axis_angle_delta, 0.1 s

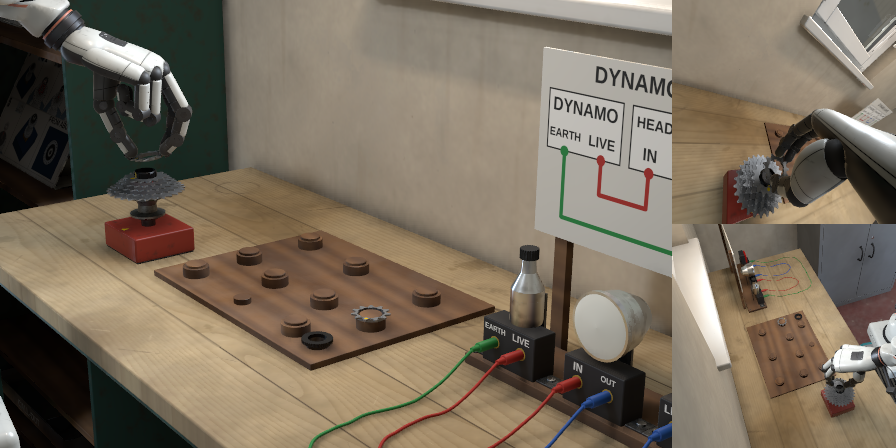R 470 294 169, 12 -4 -99, 89 -43 13, 33, tips 22 41 176, 34 94 178, 9 97 178, -15 61 79, -31 60 72. Camera 16 -1311 581, 41 86 -31, 90 -43 -1

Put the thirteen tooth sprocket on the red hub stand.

position: -0.4 0.6 -0.7; rotation: -0.27 0.61 0.75 1.6; gripper: 1.8; thumb: 0.1 1.4 -0.4; index: -0.1 -0.5 -0.1; middle: 0.0 -0.8 -0.3; ring: 0.0 0.0 0.0; little: 0.1 0.0 0.1
